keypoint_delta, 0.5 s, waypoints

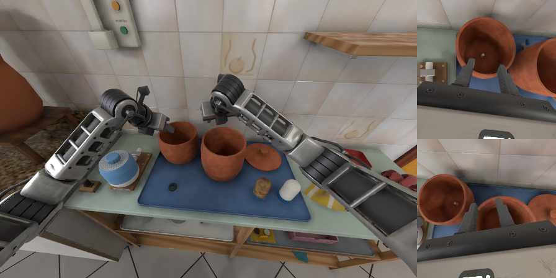R 24 304 448, -10 78 61, 97 -4 22, 36. L -167 331 419, 22 79 57, 95 -4 -30, 46. Base. Camera 1346, 0 67 74, 100 0 0

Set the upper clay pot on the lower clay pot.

R391548539550528475540521455 L487522558411531492433514449 B500500500
